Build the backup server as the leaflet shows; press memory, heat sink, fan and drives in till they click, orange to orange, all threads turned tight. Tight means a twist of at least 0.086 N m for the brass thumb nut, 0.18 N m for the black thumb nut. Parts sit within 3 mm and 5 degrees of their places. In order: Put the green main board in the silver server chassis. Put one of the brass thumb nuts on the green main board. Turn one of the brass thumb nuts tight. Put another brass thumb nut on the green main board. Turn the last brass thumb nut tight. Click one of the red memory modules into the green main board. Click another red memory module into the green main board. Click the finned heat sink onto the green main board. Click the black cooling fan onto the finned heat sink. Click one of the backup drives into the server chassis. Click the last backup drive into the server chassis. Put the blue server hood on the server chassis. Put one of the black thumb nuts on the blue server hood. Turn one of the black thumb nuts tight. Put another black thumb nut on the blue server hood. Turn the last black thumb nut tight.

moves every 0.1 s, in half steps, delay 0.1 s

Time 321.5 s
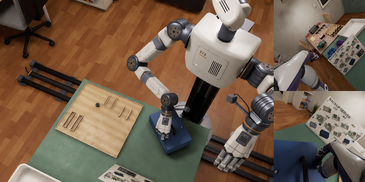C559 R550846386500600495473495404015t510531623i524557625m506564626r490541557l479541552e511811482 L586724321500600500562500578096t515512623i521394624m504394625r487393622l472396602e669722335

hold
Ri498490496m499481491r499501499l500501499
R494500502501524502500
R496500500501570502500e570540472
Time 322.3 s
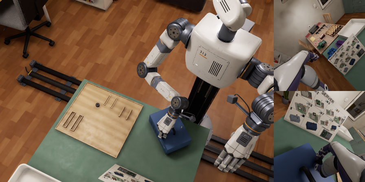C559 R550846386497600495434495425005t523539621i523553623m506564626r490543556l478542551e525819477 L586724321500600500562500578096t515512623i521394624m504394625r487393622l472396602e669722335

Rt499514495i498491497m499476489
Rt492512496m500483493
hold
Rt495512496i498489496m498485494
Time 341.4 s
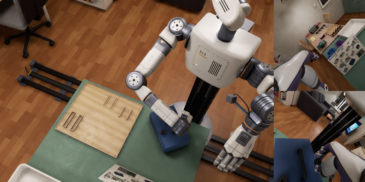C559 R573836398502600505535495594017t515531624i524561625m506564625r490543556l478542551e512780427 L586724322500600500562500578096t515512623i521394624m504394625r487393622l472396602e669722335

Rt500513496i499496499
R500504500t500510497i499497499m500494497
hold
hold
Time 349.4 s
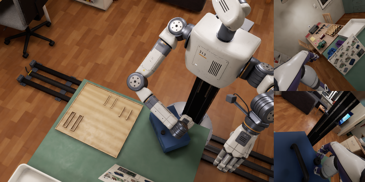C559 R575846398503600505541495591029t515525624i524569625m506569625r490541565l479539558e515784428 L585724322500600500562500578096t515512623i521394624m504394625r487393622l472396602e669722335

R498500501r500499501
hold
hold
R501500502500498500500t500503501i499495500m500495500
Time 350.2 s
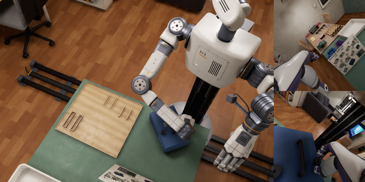C559 R575846398502600505532495595022t515528625i523565625m506564625r490540566l479539560e515784428 L585724322500600500562500578096t515512623i521394624m504394625r487393622l472396602e669722335

R497502502500592500500t500503499i500498499m500498499
R495500503499616498500t502509497i499494499m500496498r500500498l500500498
R496500505499622498500t504515495i499492498m499492497r500500497l501500497e433524610
R496500505499624498500t504516495i499492498m499492496
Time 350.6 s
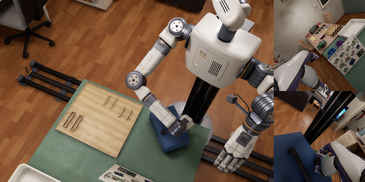C559 R575846398503600503582496557018t513530624i524564625m506563625r490540565l478539559e503789444 L585724321500600500562500578096t515512623i521394624m504394625r487393622l472396602e669722335

R499500506500622500500t505516495i499492497m499491496r500500497l501501497
R499500506499616498500i499491498r500500497
R499500506499610498500l501500498
R502500506499608498500m500492497r500500497l500500498
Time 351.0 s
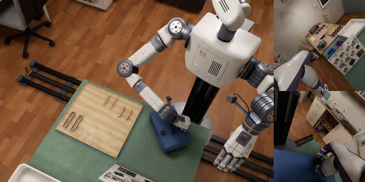C559 R575846398504600499597496478017t513531624i524564625m505562625r490540561l479540555e495793465 L585724322500600500562500578096t515512623i521394624m504394625r487393622l472396602e669722335

R502500506499606498500
R504500507499608498500i498491497r500501497l500500498e560578590
R504500507500610500500e590592580
R503498505498600501500t505515496r500501498l500501498
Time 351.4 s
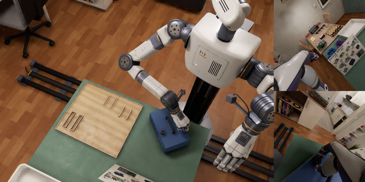C559 R575846399503600496556495417017t514531624i524564625m506563625r490540558l479540553e506807482 L585724322500600500562500578096t515512623i521394624m504394625r487393622l472396602e669722335

R502498503498560501500
Rt503509498i499493498m500494498
Rt500502499i500498499m500499499r500500501l500499501
R504500502500488500500t499498500i500501500m500502500l500499501
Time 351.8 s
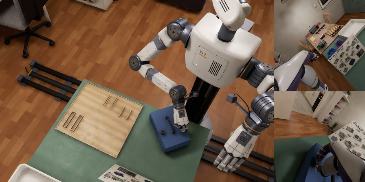C559 R575846399501600495523495403017t514531624i523564625m506563625r490541557l478541552e514813487 L585724322500600500562500578096t515512623i521394624m504394625r487393622l472396602e669722335

R504500502500446500500t500497500i500504500m500504500
R501500502500406500500t500496500m500504500
R497498499500392500500i500503500
R495498496502394499500t500499500
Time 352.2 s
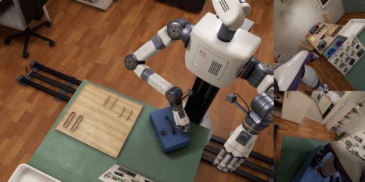C559 R575846399502600496562495422025t514528624i523568625m506568625r490541558l478540553e499800477 L585724322500600500562500578096t515512623i521394624m504394625r487393622l472396602e669722335

R495498496502394499500t500499500m500501500r500500501l501500501e456426407
R498498497501394497500t501499500r500499504l501499502
R502498496501390497500l501498503
R502498496502382499500t501499500r500500504
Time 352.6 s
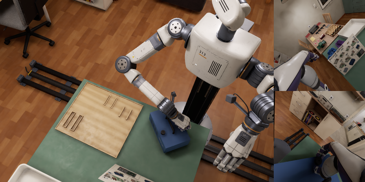C559 R574846399504600499597496475027t514527624i523569625m506568625r490541559l479539554e494790463 L585724322500600500562500578096t515512623i521394624m504394625r487393622l472396602e669722335

R502498496502378499500m501500500r499501503l500500502
R502498496502376499500r499500503l500500502
R503500498502376499500t500503501i500495500m501495500r500500503l500501504
R503498498501378502500m500495500l500501503
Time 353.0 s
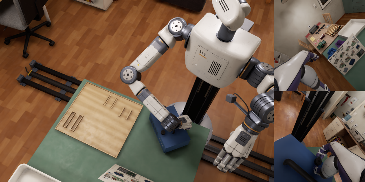C559 R575846398504600503576495565028t515526624i523569625m506568625r490540564l479538557e507785436 L585724322500600500562500578096t515512623i521394624m504394625r487393622l472396602e669722335

R504498500501404502500t500504500i500495500m500495500
R502498499501448502500t500505500i500494500m500495500
R500500500501510502500t500506500i500499500m500500499e497498502
R498500501500568500500t500505499i500497499m500498499
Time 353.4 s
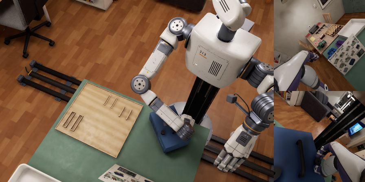C559 R575846398502600505533495594020t515529625i524564626m507563626r490540566l479539560e514782427 L586724322500600500562500578096t515512623i521394624m504394625r487393622l472396602e669722335

R497502502500606500500t501511497i499494498m499495498r500500498l500500498e434522583
R496502505500620500500t503516494i498491497m499492497r500500497l501500497
R498500504500622500500t504517494m499492497
R498500504499624498500t505517495i499490497m500491497r500500497l501501497e442518616
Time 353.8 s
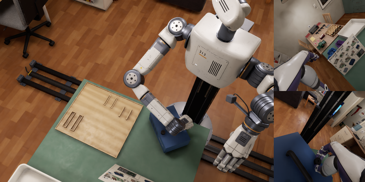C559 R575846398503600502587496548017t513531624i523563625m506563625r490540564l479539558e501787446 L585724322500600500562500578096t515512623i521394624m504394625r487393622l472396602e669722335

R499500506499620498500t505517495r500500497
R502500506499612498500l500500498e481532610
R502500506499606498500i498490497r500500497l500500498e506552608
R502500506499608498500
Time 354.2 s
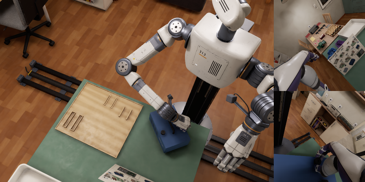C559 R575846398504600499595496468016t513531624i524563625m506562625r491540561l479540555e496793468 L585724322500600500562500578096t515512623i521394624m504394625r487393622l472396602e669722335

R503500505500606500500t506517495r500501497l500501498
R504500507498610501500e579586585
R505500504498612501500
R503500505497580499500r499501498l500501498
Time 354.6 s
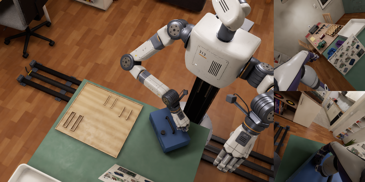C559 R575846399502600496547495412017t514531624i524564626m506562625r491541558l479541553e509810484 L585724322500600500562500578096t515512623i521394624m504394625r487393622l472396602e669722335

Rt505514496i499491497m500492497r499501499
R504500502501508502500t502506499i499496499m500497499l500500499
R504500502501498502500t500499500i500501500m500501500r501499501l500499501
R504500502500464500500t500497500i500503500m500503500
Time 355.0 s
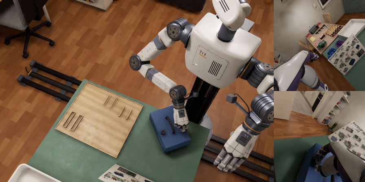C559 R575846399501600495523495403018t514531624i524564626m506563625r490542557l478541551e514813487 L585724322500600500562500578096t515512623i521394624m504394625r487393622l472396602e669722335

R502500503500420500500t500496500i500505500m500505500
R498500501502394499500t501494500i500505500m500505500r500500503l500500502
R496500498502392499500t501496500i500503500m500504500r499499503l501498503
R497498495502394499500m500502499l501499505e446422409
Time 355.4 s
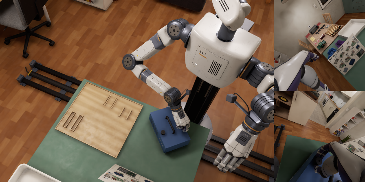C559 R575846400503600496571495429028t514526624i524569626m506569626r491541559l478540553e498798474 L585724322500600500562500578096t515512623i521394624m504394625r487393622l472396602e669722335

R500498496502394499500i500499500m500500499r499500505l500500503
R501498497501390497500m500499500r500500505l500500503
R500498496501386497500r500501503
R502498496502380499500r500500502l500500502
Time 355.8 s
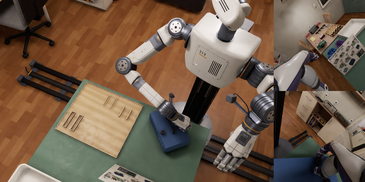C559 R575846399505600500600495497029t515525624i524569626m506569625r490540564l478539557e496788455 L585724322500600500562500578096t515512623i521394624m504394625r487393622l472396602e669722335

R502500496500378500500
R505500497500378500500
R504498500503378501500r500500501l501500501
R504498500503386501500
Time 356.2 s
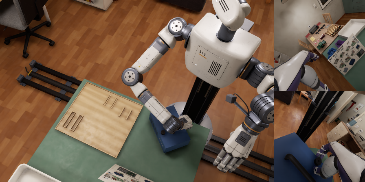C559 R575846398504600503568495573029t515525624i524569626m506569625r490540565l478539559e509785433 L585724322500600500562500578096t515512623i521394624m504394625r487393622l472396602e669722335

R502498499501428502500
R501500497501472502500
R498500501
hold
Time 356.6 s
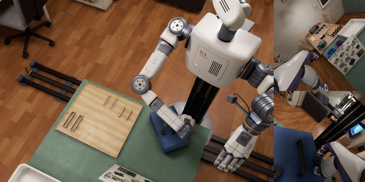C559 R575846398502600505532495595029t515525624i524569626m506569626r490540566l479539560e515783427 L585724322500600500562500578096t515512623i521394624m504394625r487393622l472396602e669722335

R500500500t500501500i500497500m500498500
Rt500505500i500494500m500495500
Ri500494500m500495500
R500500500t500505500i500493500m500494500
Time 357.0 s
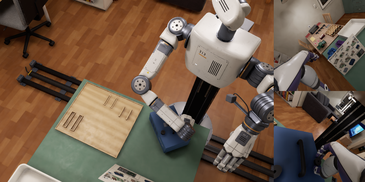C559 R575846398502600505532495595024t515527624i524565626m506566626r490540566l479539560e515783427 L585724322500600500562500578096t515512623i521394624m504394625r487393622l472396602e669722335

R498500501t500504500i500498500m500494500
R498500501498530501500t500499500i499499499m500494500e479500519
R497502499498576501500t501505498i499495498m500498498
R497502502500610500500t502512497i498492498m500496497r500500497l500500498
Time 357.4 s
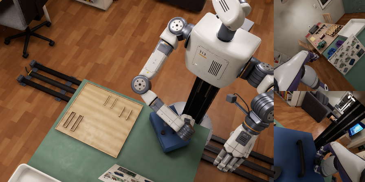C559 R575846398502600504544495589020t514528625i524564626m506562627r490540566l479539560e511784431 L586724322500600500562500578096t515512623i521394624m504394625r487393622l472396602e669722335

R495502503499622498500t503519494i498489497m499493495e428524606
R495500503499624498500r500500497l501500497
R498500504499624498500t504517495m500492497r500500497l501500497
R498500504499618498500i499489497r500500497
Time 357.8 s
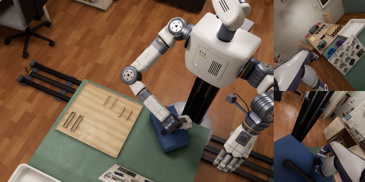C559 R575846399504600501597496526017t513531624i524562626m506562625r490540563l479539557e498788453 L585724322500600500562500578096t515512623i521394624m504394625r487393622l472396602e669722335

R499500506499612498500r500500497l500500498e483536611
R499500506499608498500r500500497l500500498e506552608
R502500506499606498500
R502500506500608500500t506516495m499491496r500501497l500501498
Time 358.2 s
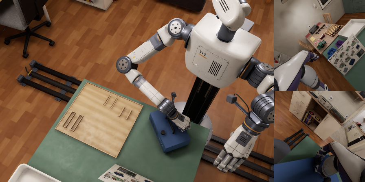C559 R575846399504600498587495450017t513531624i525562626m507563625r490540560l479540554e497797473 L585724322500600500562500578096t515512623i521394624m504394625r487393622l472396602e669722335

R503500505500612500500e583588584
R503500505498610501500
R503498505498576501500r500501499l500501498
Rt504513496i498491497m499493497l500501499
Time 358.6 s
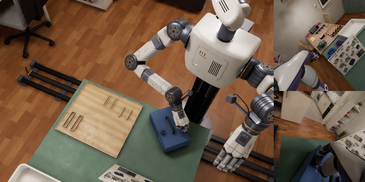C559 R575846399502600495530495405017t513531624i525563626m506563625r490541557l479540552e514813487 L585724322500600500562500578096t515512623i521394624m504394625r487393622l472396602e669722335

R502500503500508500500t502505499i499496499m500497499
R502500503500496500500t500499500i500501500m500501500r500499501l500499501
R501500502501460502500t500497500i500503500m500503500l500499501
R501500502501416502500t500495500i500504500m500505500
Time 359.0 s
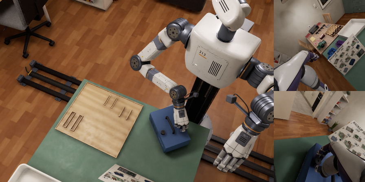C559 R575846399502600495524494403019t513530624i525564626m506564626r490541557l478541552e515814487 L585724322500600500562500578096t515512623i521394624m504394625r487393622l472396602e669722335

R498500501500394500500t501494500i499507499m500505499r500500503l500500503
R496500498501392497500t501497500i499504499m501504499r500500504
R495498496502394499500m500502499r500499504l500499503
R498496497502394499500i500499500m500500501r500500502l500500502e476440404
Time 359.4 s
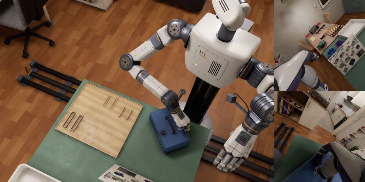C559 R575847399503600497583496445030t514525624i524570625m506570625r491540561l478540555e496794470 L585724322500600500562500578096t515512623i521394624m504394625r487393622l472396602e669722335

R501498497502390499500m500499501r500500502
R502498496501384497500r500500502l501500502
R502498496502380499500r499500504l501499503
R502498496502376499500l501499503
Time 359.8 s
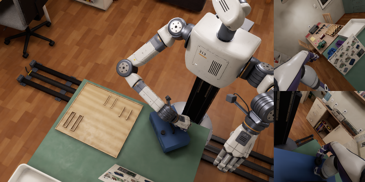C559 R574846399504600500598496520029t514525624i524569626m506569626r491540563l478540557e499788449 L585724322500600500562500578096t515512623i521394624m504394625r487393622l472396602e669722335

R503498498503376501500t501503501i500494500m500494500
R506498498503376501500
R504498500503390501500t501504501i500494500m500494500
R502498499501434502500t500505500i500494500m500494500e540480448
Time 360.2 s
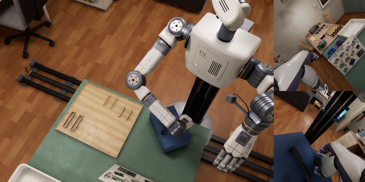C559 R575846398503600504549495587022t515527625i524564626m506564626r490540566l479539559e513784429 L585724322500600500562500578096t515512623i521394624m504394625r487393622l472396602e669722335

R500500500501490502500t500506500i500499500m500494500
R498500501500554500500t500505498i499496498m500497498
R496502500500598500500t501511496i498493497m499495496r500500497l500500498
R495502503500618500500t502518494i498490497m499492496e430524598
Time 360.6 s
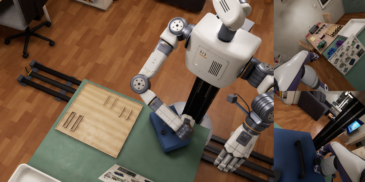C559 R575846398503600504555495583019t514529625i524563626m507562626r490540566l479539559e509786434 L586724322500600500562500578096t515512623i521394624m504394625r487393622l472396602e669722335

R497500502500622500500t504517495m499492496l501500497
R498500504499624498500r500500497l501501497
R498500504499620498500m500492496
R499500506499612498500m500492497r500500497l500500498
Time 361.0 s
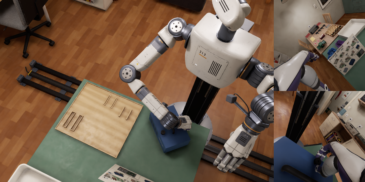C559 R575846398504600501597496523017t513530624i524563626m506562625r490540563l479539556e499789450 L585724322500600500562500578096t515512623i521394624m504394625r487393622l472396602e669722335

R499500506499606498500i498490497r500500497l500500498
R502500506499602498500
R502500506500600500500t505515495r500501497l500501498
R503500505500604500500
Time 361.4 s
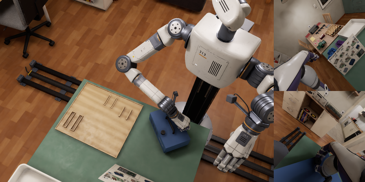C559 R575846399504600497582495443017t513531624i524563626m506562625r490540559l478540554e497797473 L585724322500600500562500578096t515512623i521394624m504394625r487393622l472396602e669722335

R503500505498612501500
R503498505498598501500r500501499l500501498
R503498505498558501500
R502498503498522501500t503509498i499493498m500495498l500500499
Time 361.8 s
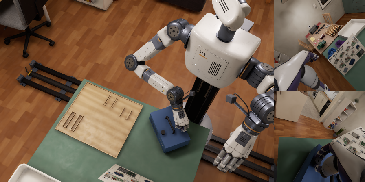C559 R575846399502600495532495405017t514531624i524563626m506562625r490541558l478541552e509810484 L585724322500600500562500578096t515512623i521394624m504394625r487393622l472396602e669722335

Rt500501500i500499500m500499500l500499501
R502498503500484500500t500498500i500502500m500502500r500499501
R502500503500440500500t500496500i500504500m500504500
R501500502502404499500t500495499i500504499m500504499
